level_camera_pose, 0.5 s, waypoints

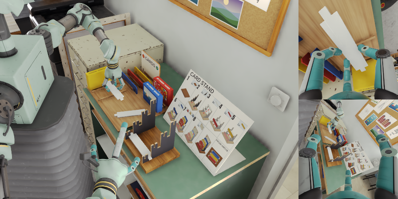R -89 651 550, 10 11 99, 96 -26 -7, 142, tips 0 -82 147, 71 41 147, -71 41 147. L -186 932 1210, -3 100 8, -83 2 -56, 39, tips 0 35 147, 18 -16 143, -17 -15 143. Base. Camera 1017, 1 64 77, 100 -1 0
R478663388510511599596474493142t500500500i500500500m500500500 L453733552497600508417502444039t500500500i500500500m500500500 B500500500

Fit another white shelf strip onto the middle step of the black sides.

R478663387510511599596474493142 L473708514499600504416501446024t500483495i496511497m502511498
